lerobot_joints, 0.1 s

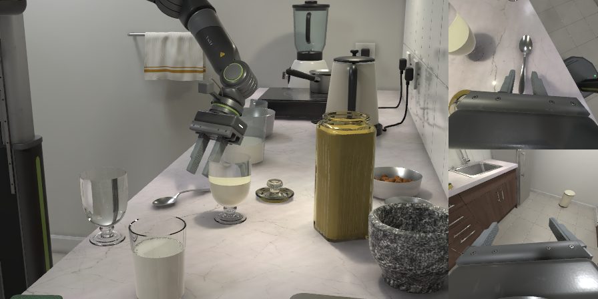R joints 10 21 97 53 -44 140, 617 -246 200, 81 44 -38, 51 -85 11, 110. L joints -31 63 59 -47 51 -105, 227 658 52, 51 -29 -81, -50 -87 -1, 34. Torso joints 945. Camera 1315 961 382, -94 -22 -25, -22 97 -1
{"right_j1.pos": 9.7, "right_j2.pos": 20.9, "right_j3.pos": 97.2, "right_j4.pos": 53.2, "right_j5.pos": -44.5, "right_j6.pos": 140.3, "right_grip.pos": 100, "left_j1.pos": -31.1, "left_j2.pos": 63.1, "left_j3.pos": 59.2, "left_j4.pos": -47.4, "left_j5.pos": 51.0, "left_j6.pos": -104.5, "left_grip.pos": 31, "t1.pos": 945.0}

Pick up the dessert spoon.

{"right_j1.pos": 9.7, "right_j2.pos": 20.9, "right_j3.pos": 97.2, "right_j4.pos": 53.2, "right_j5.pos": -44.4, "right_j6.pos": 140.3, "right_grip.pos": 100, "left_j1.pos": -30.3, "left_j2.pos": 62.9, "left_j3.pos": 58.3, "left_j4.pos": -48.0, "left_j5.pos": 52.6, "left_j6.pos": -105.1, "left_grip.pos": 31, "t1.pos": 945.0}
